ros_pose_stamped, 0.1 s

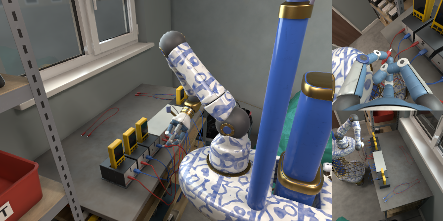R 315 -12 918, 17 84 -52, 45 -54 -71, 11, tips 0 -9 143, -18 -10 95, -5 9 146. Base. Camera -63 696 1501, 42 -78 -47, -89 -46 -4
pose: {position: {x: 0.3152, y: -0.0118, z: 0.9183}, orientation: {x: -0.856, y: -0.165, z: -0.189, w: 0.452}}
gripper: {position: 0.0110}
thumb: {thumb_x: 0.0000, thumb_y: -0.0094, thumb_z: 0.1432}
index: {index_x: -0.0179, index_y: -0.0101, index_z: 0.0949}
middle: {middle_x: -0.0051, middle_y: 0.0093, middle_z: 0.1459}
base: {forward: 0.0000, left: 0.0000, turn_left: 0.000}

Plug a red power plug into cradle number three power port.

pose: {position: {x: 0.3418, y: -0.0429, z: 0.8684}, orientation: {x: -0.876, y: -0.073, z: -0.251, w: 0.406}}
gripper: {position: 0.0075}
thumb: {thumb_x: 0.0000, thumb_y: 0.0024, thumb_z: 0.1361}
index: {index_x: -0.0178, index_y: -0.0100, index_z: 0.0955}
middle: {middle_x: 0.0048, middle_y: -0.0121, middle_z: 0.1341}
base: {forward: 0.0002, left: 0.0000, turn_left: 0.000}
